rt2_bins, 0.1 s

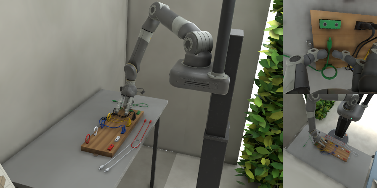R 482 -190 34, 0 19 -98, 0 98 19, 12, tips 0 -19 158, 30 122 160, 0 16 160, -30 124 157. Base. Camera -93 1482 851, 26 -89 -37, -95 -30 6

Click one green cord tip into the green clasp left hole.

0 128 128 128 128 128 128 248 128 130 128 128 128 128 128 125 128 128 128 128 128 128 128
